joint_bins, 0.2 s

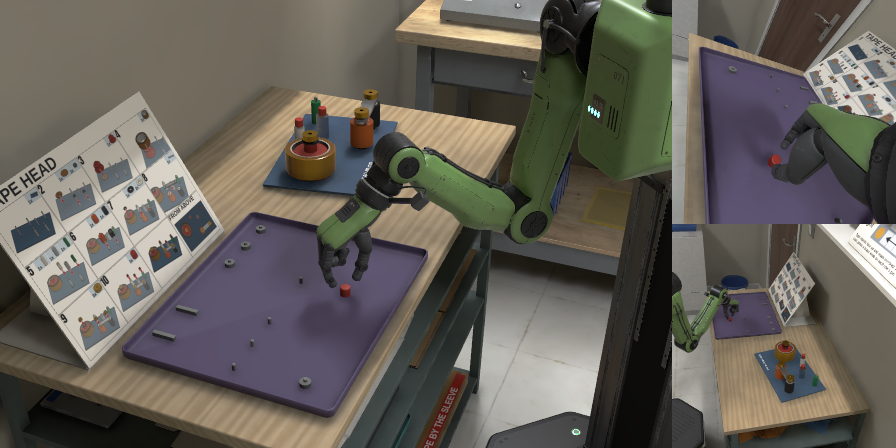R joints 8 -1 121 -93 -2, 490 -145 40, -1 0 -100, 100 4 -1, 15, tips 15 26 124, 15 68 126, 6 43 74, -10 40 66. Torso joints 687. Base. Camera 916 991 918, -29 -79 -54, -94 35 -2

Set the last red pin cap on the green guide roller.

124 128 123 136 128 40 128 128 128 128 128 128 128 128 128 128 128 128 128 128 128 128
